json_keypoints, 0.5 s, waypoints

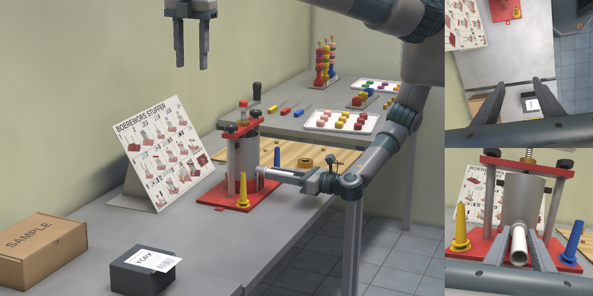R 525 -17 71, 100 -3 0, -3 -100 0, 37. L 598 370 493, 0 0 -100, -100 3 0, 57. Camera -260 1982 884, 41 -85 -32, -90 -43 0
{"right": {"points": [405.5, -13.8, 71.1, 526.2, 11.4, 71.4, 524.7, -45.3, 71.5]}, "left": {"points": [598.1, 370.8, 612.8, 560.1, 371.4, 492.7, 636.7, 369.3, 492.9]}}

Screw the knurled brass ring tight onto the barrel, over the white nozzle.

{"right": {"points": [312.4, -11.1, 77.4, 433.1, 14.2, 76.1, 431.7, -42.5, 76.2]}, "left": {"points": [597.6, 370.7, 613.0, 559.7, 371.4, 492.9, 636.3, 369.3, 493.1]}}
